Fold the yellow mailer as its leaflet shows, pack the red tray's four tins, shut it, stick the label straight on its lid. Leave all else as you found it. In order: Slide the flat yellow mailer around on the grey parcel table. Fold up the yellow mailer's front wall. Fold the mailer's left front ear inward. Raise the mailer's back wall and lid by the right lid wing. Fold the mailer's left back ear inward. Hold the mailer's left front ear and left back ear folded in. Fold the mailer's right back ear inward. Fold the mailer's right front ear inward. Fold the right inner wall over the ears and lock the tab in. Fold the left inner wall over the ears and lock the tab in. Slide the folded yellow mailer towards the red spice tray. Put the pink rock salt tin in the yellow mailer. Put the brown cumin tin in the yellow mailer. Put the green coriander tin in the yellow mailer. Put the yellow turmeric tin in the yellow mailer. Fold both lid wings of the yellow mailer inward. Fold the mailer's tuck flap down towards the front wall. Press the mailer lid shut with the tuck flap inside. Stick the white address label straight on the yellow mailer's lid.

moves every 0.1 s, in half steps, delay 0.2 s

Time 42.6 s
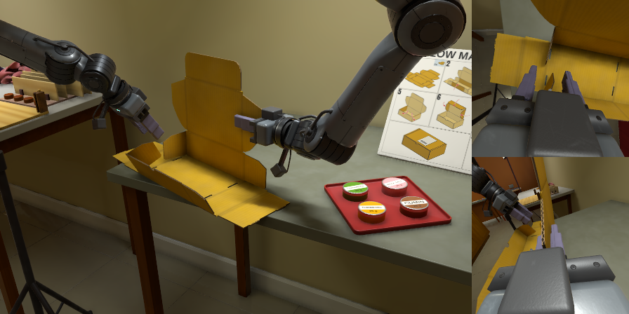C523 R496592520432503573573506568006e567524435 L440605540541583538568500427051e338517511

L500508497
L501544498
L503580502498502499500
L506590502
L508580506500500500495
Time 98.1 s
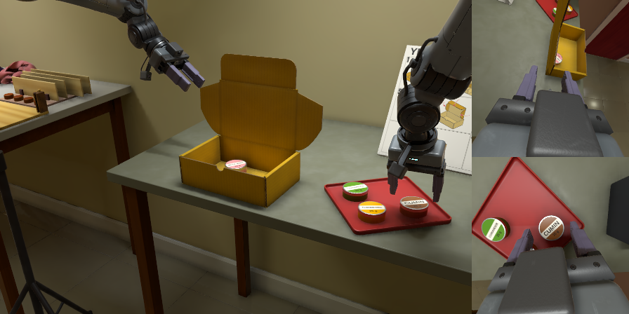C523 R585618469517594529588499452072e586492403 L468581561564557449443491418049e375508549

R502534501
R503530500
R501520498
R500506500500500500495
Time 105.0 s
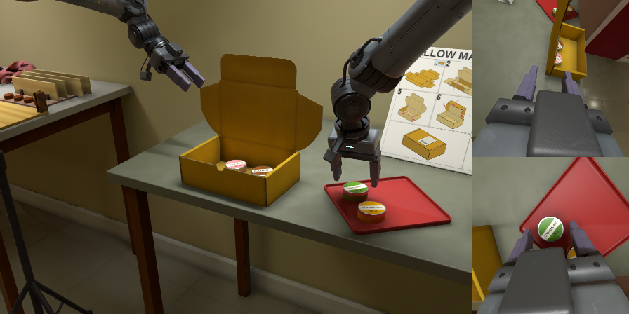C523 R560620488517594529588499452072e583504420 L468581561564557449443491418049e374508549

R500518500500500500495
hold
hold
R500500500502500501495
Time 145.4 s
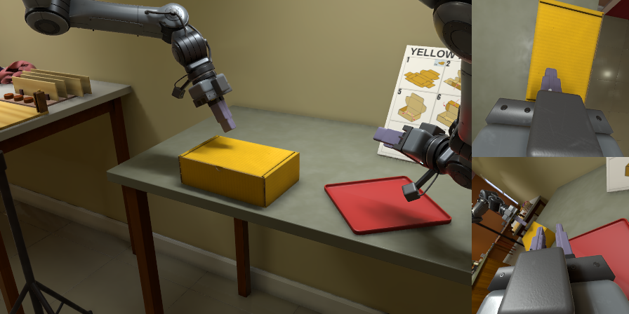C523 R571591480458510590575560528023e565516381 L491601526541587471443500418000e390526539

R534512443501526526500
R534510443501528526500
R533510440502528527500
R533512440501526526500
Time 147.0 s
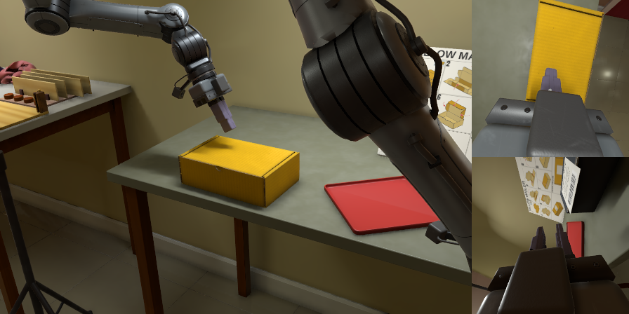C523 R602601427536507593511599489023e527527361 L491601526541587471443500418000e390526539

R543540493499520517500
R542554530500512510500
R529538535
hold
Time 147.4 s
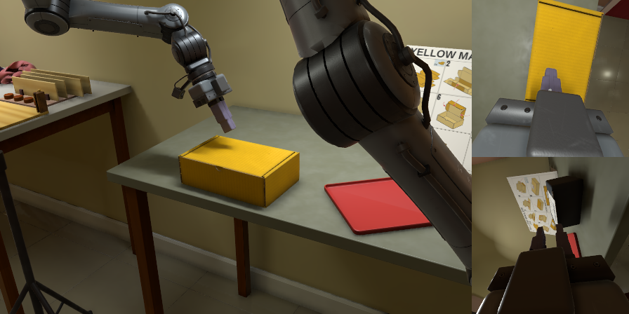C523 R610607422549513586493599488023e526529363 L491601525541587471443500418000e390526539

hold
hold
R509500515500500500496
R518500526
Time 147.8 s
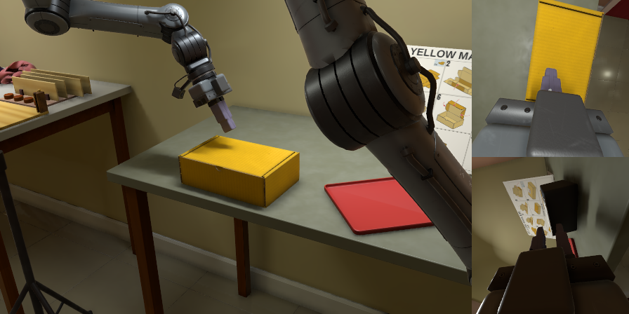C523 R613611424550514586492599488023e529533369 L491601525541587471443500418000e390526539

R520498530
R516498528
R511500516 L500500500
R504500505500500500496
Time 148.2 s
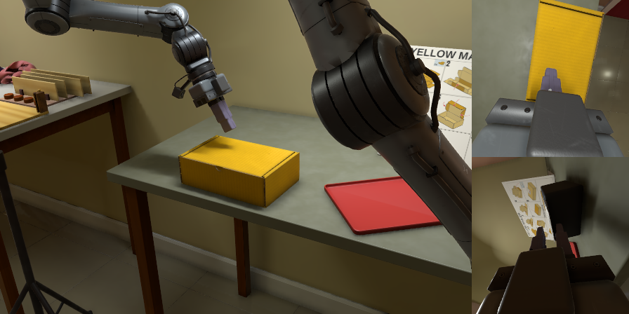C523 R616610430550514586492599488021e531534371 L491601526541587471443500418000e390526539

hold
R498500499500500500496
hold
R500500500500500500497
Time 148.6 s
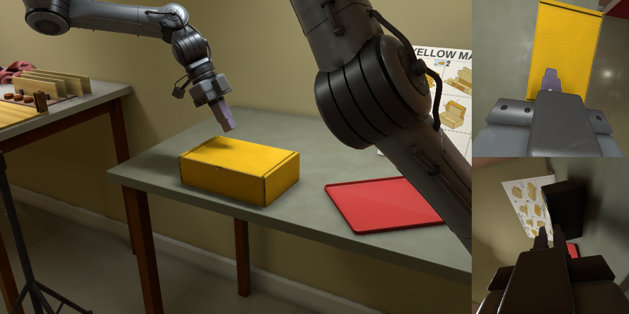C523 R617610431550514586492599488011e532534372 L491601526541587471443500418000e390526539

hold
R500500500500500500497
hold
hold
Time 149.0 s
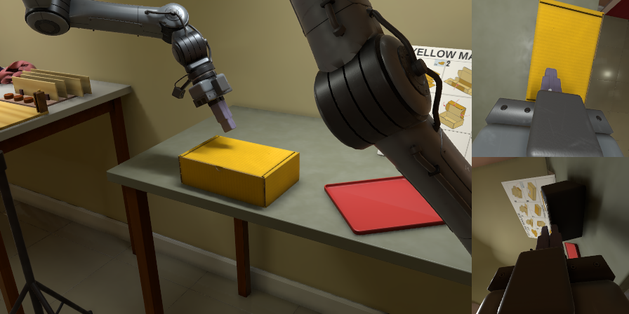C523 R617610431550514586492599488000e532534372 L491601526541587471443500418000e390526539

R500502500
hold
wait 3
Re508492493
hold
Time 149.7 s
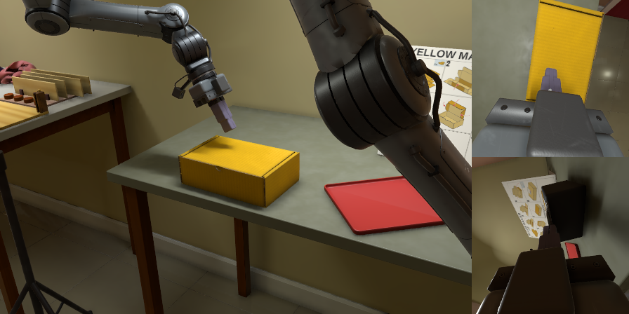C523 R617610431550513586493599489000e532534372 L491601526541587471443500418000e390526539

R498496499e509488489
R498476496e499476472
R495456491
R493448487
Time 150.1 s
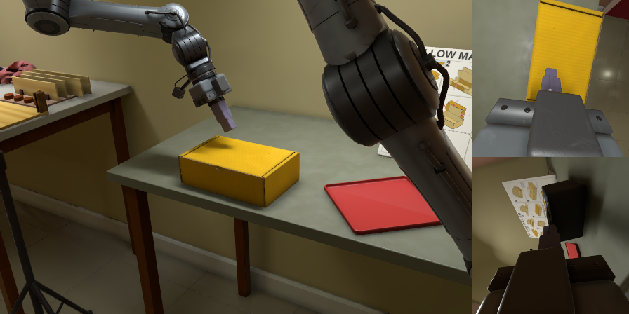C523 R617609431550514586493599489000e534533371 L491600526541587471443500418000e390526539

R485448496
R459458517500500500500
R432472536
R413486547
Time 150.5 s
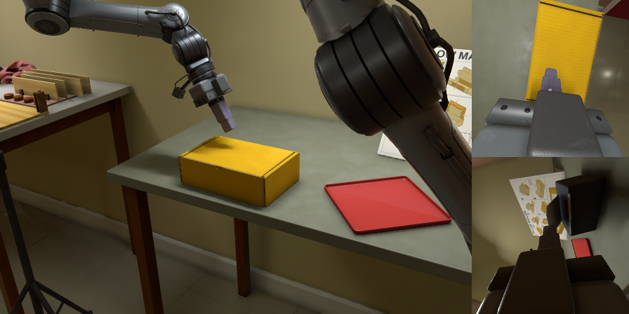C523 R614598430550514586492599488000e530525361 L491601526541586471443500418000e390526539

R409494553e457494484
R407496555
R409496556
R407496555
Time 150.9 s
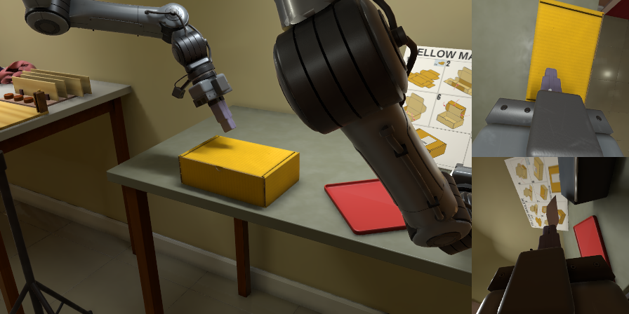C523 R595595441550514585492599488000e520522355 L491600526541587471443500418000e390526539

R407496555
R407496555e460508502
R407496555500500500500e462508506
R409496553e470508510
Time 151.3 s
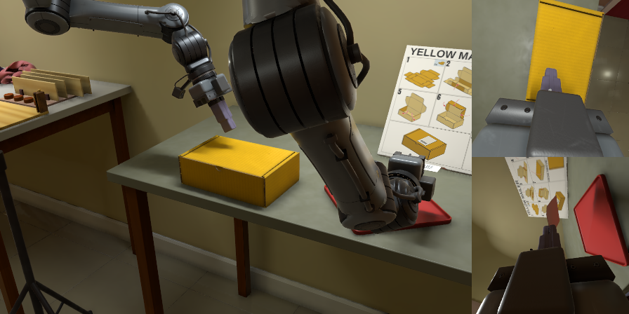C523 R575594453550514585492599488000e510523354 L491601526541587471443500418000e390526539

R407496555e470512512
R409496556e462516516
R407496555e457518520
R407496555500500500500e456518524
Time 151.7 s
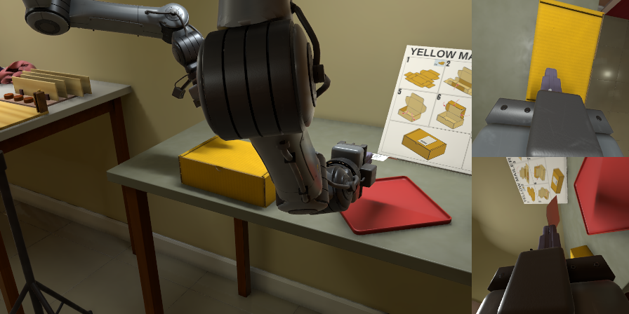C523 R554594465550514585492599488000e502525356 L491601526541587471443500418000e390526539

R409494556e455518529
R407496555e454516530
R409498553e452516533
R407500552499502502500e452516536
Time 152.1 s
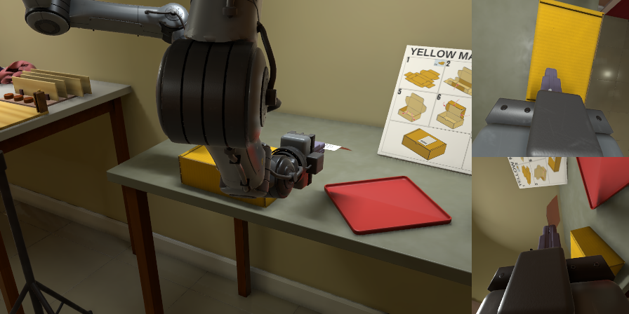C523 R534592477551514585492599488000e492529361 L491600526541587471443500418000e390526539

R406500554
R406502554497500500500
R407504552496500502500
R407506552
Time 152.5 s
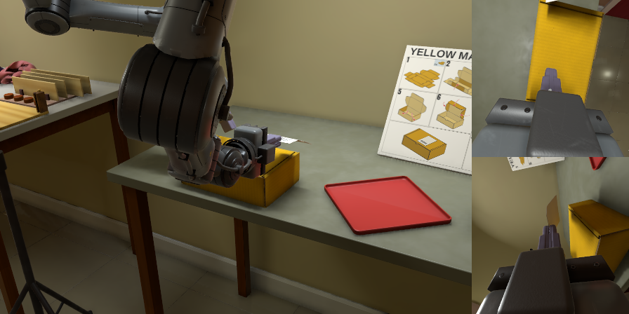C523 R513592489551515584491599487000e481532369 L491601526541587471443500418000e390526539

R416508547498500503500
R447522530e486514537
R476536512e512522530
R496542502
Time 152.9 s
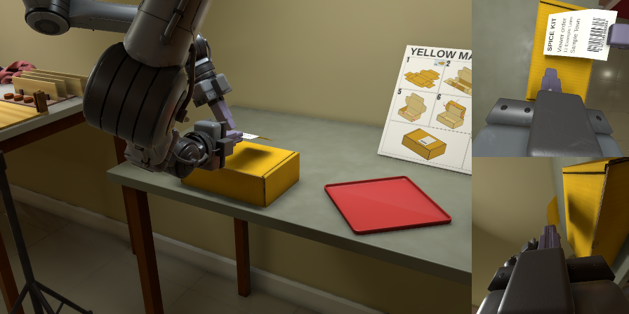C523 R494594500552518584489598485000e470534380 L491600526541587471443500418000e390526539

R500540500
R499540502e511516521
R500534500e518518519
R503518500
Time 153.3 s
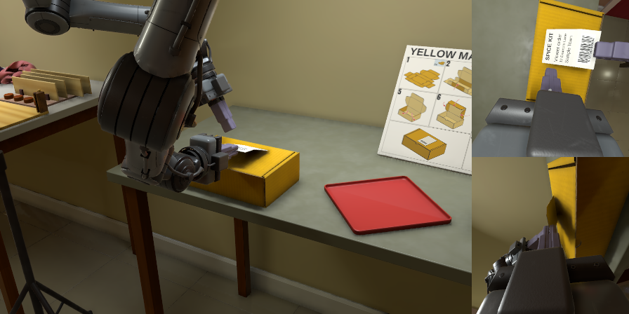C523 R492602501551518584490598485000e471538386 L491601526541587471443500418000e390526539

hold
hold
L541508479500498500500
R500500500 L582516459
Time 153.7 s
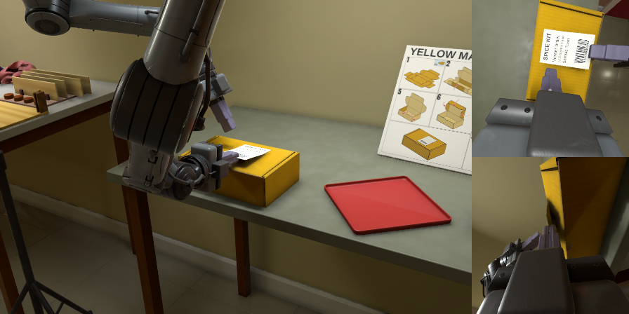C523 R492607501551518584490598485000e473540388 L491601526541587471443500418000e390526539

L584524456500498500500
L558530471
L525536487
R497500500500500500512 L508532496
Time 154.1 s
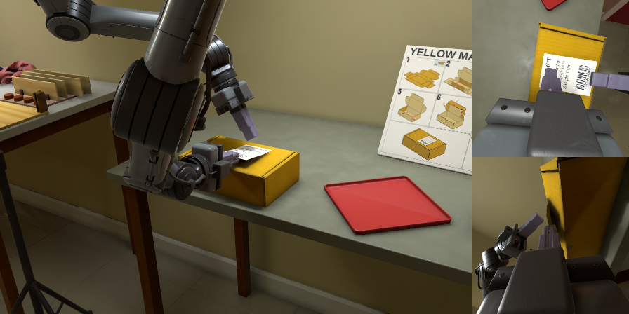C523 R493607500551518584490598485000e473540388 L505605518541587472444500417000e402529536

L500520500
hold
hold
R500500500
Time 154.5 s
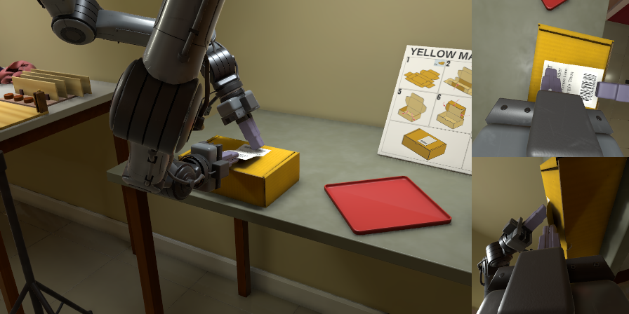C523 R492607501552518584490598485003e473540389 L507610517541586472444500417000e407531533

hold
R500500497
R494496485500498500500
R483490469 L498504499
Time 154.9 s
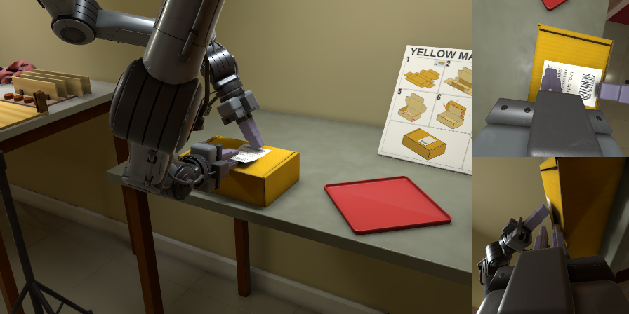C523 R492607501551518584490598485012e473540388 L507610517541586472444500417000e407531533

R471486450500498500500 L491492488
R458482433500498500523 L483480477e476498505
R452480421 L475484463e469500501
R456482423 L472498461
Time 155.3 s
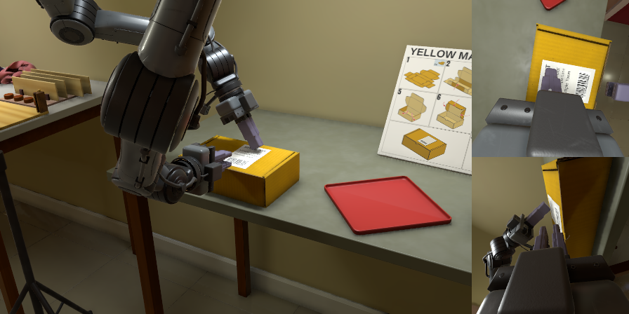C523 R487604492550518585490598485012e472537383 L506608516541587472444500417000e406531533

R472490451 L480514470
L491524488
L502516501
L500502500
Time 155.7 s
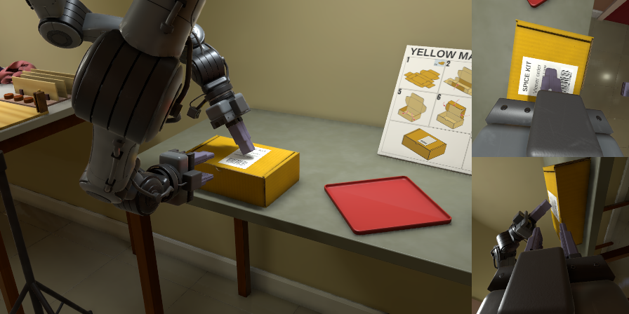C523 R479601479550519585490598484035e470530373 L501609508541587472444500417000e400532532

L493490490
L484478475
L477484465
L474500462
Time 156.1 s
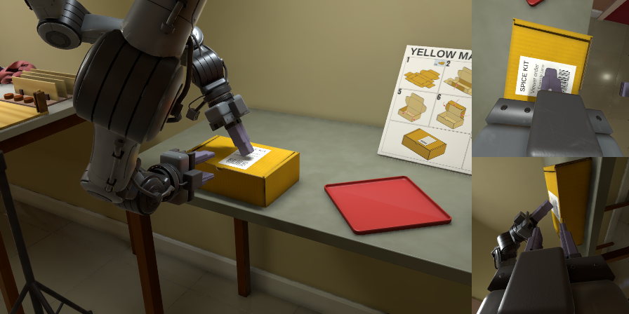C523 R480601479550518585490598485035e469530374 L500608507541587472444500417000e399533532

L484514475
L495524491
L500518500
hold
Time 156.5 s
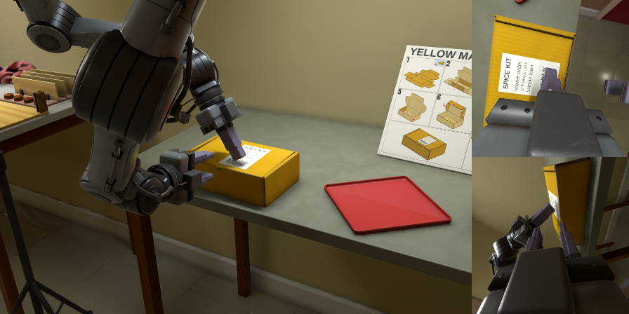C523 R480601479550518585490598485035e469530374 L496609501541587472444500417000e394534530

hold
L485464506500498500510
L466428512500498500529
L439428521
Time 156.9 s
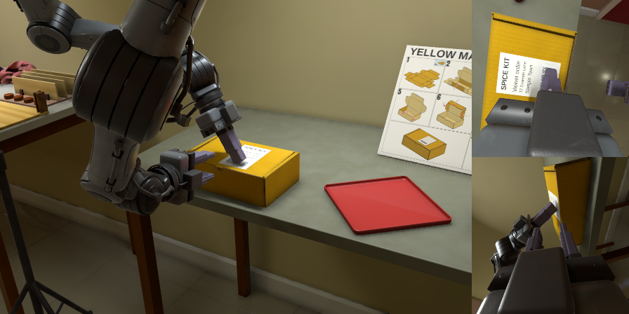C523 R480601479550518585490598485035e469530374 L496610501541587472444500417000e394535529

L416446527500502500540
L405456528500502500532
L411462527
L445476516
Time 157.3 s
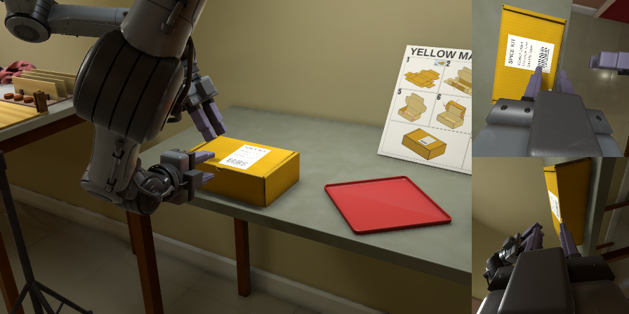C523 R480601480550518585490598485035e470530374 L481595506542587472444500417040e381529534

L482492504
hold
R501500498
hold
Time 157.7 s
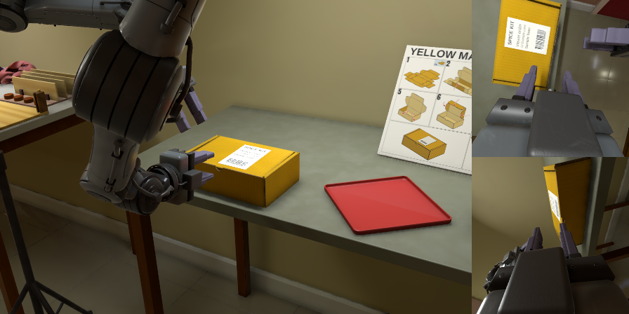C523 R480601479550518585490598485035e469530374 L471591508542587472444500417050e368522535

hold
hold
hold
hold
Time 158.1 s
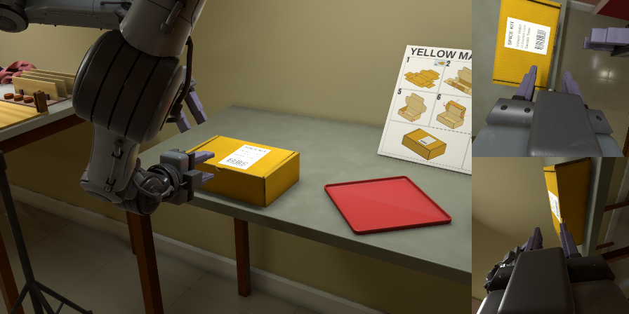C523 R480601479550518585490598485035e469530374 L471591508542587472444500417050e369522535

hold
hold
hold
hold
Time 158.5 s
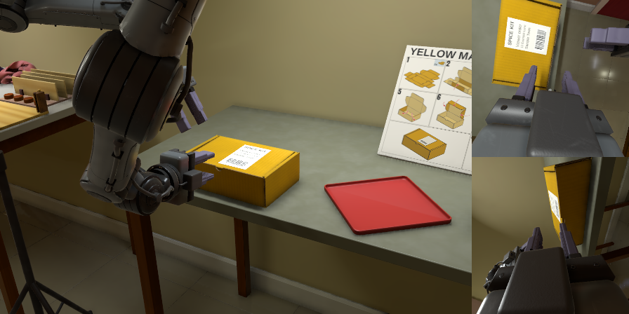C523 R480601479550518585490598485035e469530374 L471591508542587472444500417050e369522535

hold
hold
hold
hold
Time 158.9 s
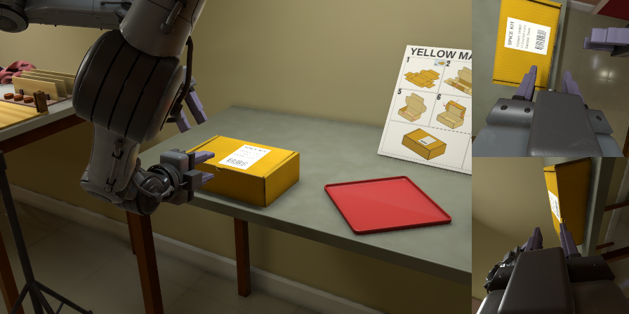C523 R480601479550518585490598485035e469530374 L471591508542587472444500417050e369522535

done
